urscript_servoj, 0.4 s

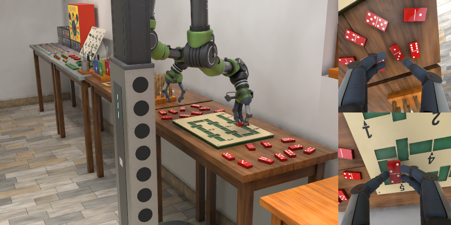R joints -37 -5 83 -33 -102 -54, 350 -90 868, 0 -1 -100, -3 100 -1, 23, tips 0 -20 145, 12 20 146, -12 20 146. L joints 30 -22 99 -31 -103 -51, 207 357 878, 0 0 -100, -93 37 0, 36, tips 0 27 145, 12 -26 147, -12 -26 147. Torso joints 834. Base. Camera -584 -1649 1452, 34 90 -29, 93 -36 -2
servoj([-0.6514, -0.0807, 1.4401, -0.5701, -1.7792, -0.9433]) # right
rq_move(209) # right
set_thumb([0.000, -0.020, 0.145]) # right
set_index([0.012, 0.020, 0.146]) # right
set_middle([-0.012, 0.020, 0.146]) # right
servoj([0.5217, -0.3834, 1.7315, -0.5399, -1.7911, -0.8962]) # left
rq_move(182) # left
set_thumb([0.000, 0.027, 0.145]) # left
set_index([0.012, -0.026, 0.147]) # left
set_middle([-0.012, -0.026, 0.147]) # left
set_torso([0.834])
set_base([0.000, 0.000, 0.0000])

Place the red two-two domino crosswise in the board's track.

servoj([-0.8324, 0.2099, 1.0840, -0.5026, -1.7802, -0.8059]) # right
rq_move(240) # right
set_thumb([0.000, -0.013, 0.143]) # right
set_index([0.012, 0.013, 0.144]) # right
set_middle([-0.012, 0.013, 0.144]) # right
servoj([0.8175, -0.3870, 1.6746, -0.5038, -1.7799, -0.8089]) # left
set_thumb([0.000, 0.028, 0.146]) # left
